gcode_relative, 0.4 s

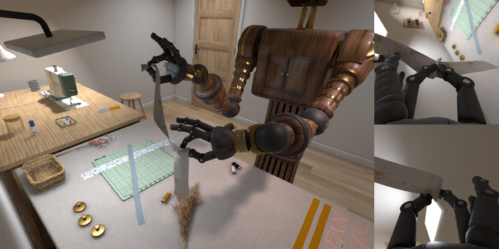R 782 -183 562, 97 4 26, -26 21 94, 0, tips 0 -10 146, 23 78 145, 0 6 148, -23 78 145. L 786 -39 353, 36 -87 -35, -14 32 -94, 0, tips 0 12 145, 23 -78 145, 0 -5 148, -23 -77 145. Camera 1168 295 687, -67 -59 -46, -67 74 3

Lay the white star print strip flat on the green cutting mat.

T1 G91 G1 X1.1 Y5.6 Z10.6 A-1.7 B-1.9 C-1.2 S0.5
T2 G91 G1 X2.6 Y-1.7 Z-3.5 A-0.1 B0.0 C0.3 S0.0
